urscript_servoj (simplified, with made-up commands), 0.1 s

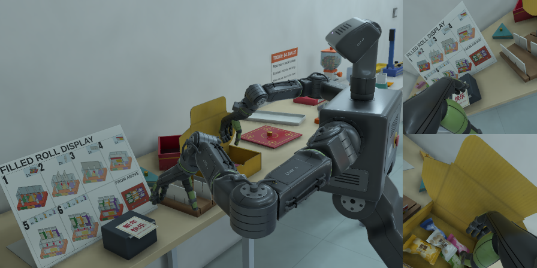R joints 87 47 -85 110 54 -80 76, 531 -175 143, 2 5 -100, 99 -16 1, 38, tips 15 20 124, 21 73 125, 4 73 125, -12 73 122, -27 76 109. L joints 64 80 -59 125 63 -69 47, 440 330 147, 0 -1 -100, -100 -1 0, 96, tips 15 12 123, 21 -106 124, 4 -106 125, -13 -107 122, -28 -104 102. Torso joints 394. Base. Camera -207 1211 740, 50 -80 -34, -86 -52 -5
right: servoj([1.5179, 0.8170, -1.4878, 1.9260, 0.9355, -1.3919, 1.3227])
right: rq_move(155)
right: set_thumb([0.015, 0.020, 0.124])
right: set_index([0.021, 0.073, 0.125])
right: set_middle([0.004, 0.073, 0.125])
right: set_ring([-0.012, 0.073, 0.122])
right: set_little([-0.027, 0.076, 0.109])
left: servoj([1.1117, 1.4047, -1.0338, 2.1783, 1.1032, -1.2107, 0.8217])
left: rq_move(0)
left: set_thumb([0.015, 0.012, 0.123])
left: set_index([0.021, -0.106, 0.124])
left: set_middle([0.004, -0.106, 0.125])
left: set_ring([-0.013, -0.107, 0.122])
left: set_little([-0.028, -0.104, 0.102])
set_torso([0.394])
set_base([0.000, 0.000, 0.0000])

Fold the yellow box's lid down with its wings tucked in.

right: servoj([1.5665, 0.9559, -1.4421, 1.9936, 1.0361, -1.3702, 1.2575])
right: set_ring([-0.012, 0.074, 0.122])
right: set_little([-0.027, 0.075, 0.109])
left: servoj([1.1180, 1.4033, -1.0293, 2.1765, 1.1116, -1.2187, 0.8168])
set_torso([0.391])
set_base([0.000, 0.000, 0.0001])
